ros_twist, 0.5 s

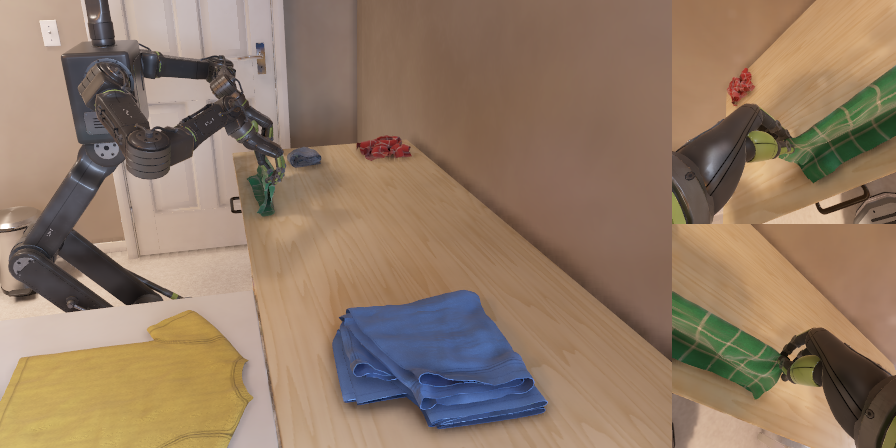R 434 -253 887, -1 0 -100, 100 -1 -1, 0, tips 22 61 117, 20 73 125, 4 40 121, -13 56 122, -28 58 110. L 437 30 890, -2 2 -100, -100 -1 2, 0, tips 17 -42 126, 22 -56 127, 5 -51 127, -13 -47 122, -28 -49 109. Base. Camera 315 -1762 1423, 18 89 -41, 98 -20 -2

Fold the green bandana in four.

right_twist: {linear: {x: 0.039, y: 0.000, z: -0.045}, angular: {x: -0.01, y: 0.18, z: 0.01}}
right_gripper: {position: 0.000}
right_thumb: {thumb_x: 0.000, thumb_y: 0.000, thumb_z: 0.000}
right_index: {index_x: 0.000, index_y: 0.000, index_z: 0.000}
right_middle: {middle_x: 0.000, middle_y: 0.000, middle_z: 0.000}
right_ring: {ring_x: 0.000, ring_y: 0.000, ring_z: 0.000}
right_little: {little_x: 0.000, little_y: 0.000, little_z: 0.000}
left_twist: {linear: {x: 0.047, y: 0.001, z: -0.048}, angular: {x: 0.00, y: 0.18, z: 0.00}}
left_gripper: {position: 0.000}
left_thumb: {thumb_x: 0.000, thumb_y: 0.000, thumb_z: 0.000}
left_index: {index_x: 0.000, index_y: 0.000, index_z: 0.000}
left_middle: {middle_x: 0.000, middle_y: 0.000, middle_z: 0.000}
left_ring: {ring_x: 0.000, ring_y: 0.000, ring_z: 0.000}
left_little: {little_x: 0.000, little_y: 0.000, little_z: 0.000}
cmd_vel: {linear: {x: 0.000, y: 0.000}, angular: {z: 0.000}}
